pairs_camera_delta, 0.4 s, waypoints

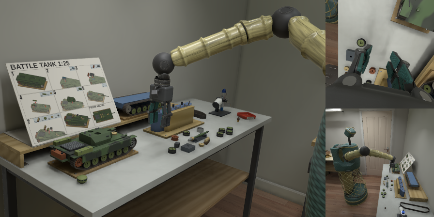R -15 50 1320, -8 96 27, -79 -22 57, 50. Camera 512, 7 -96 -26

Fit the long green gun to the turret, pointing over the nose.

position x=+98 y=+7 z=+73 rotation rx=-0.1 ry=-0.3 rz=-0.2 grip=-13
